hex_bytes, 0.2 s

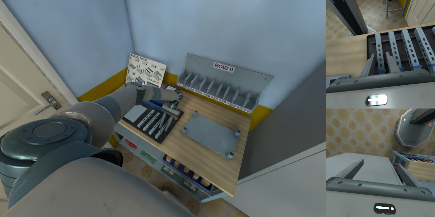R 580 535 -105, 0 100 0, -82 0 57, 128. L 1 772 483, -36 77 -53, -83 0 56, 40. Base. Head 34 49. Camera 1576, 0 75 66, 100 0 0

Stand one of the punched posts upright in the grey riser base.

8008008008008008000008007FF80780280A7FFFFF800800800800800
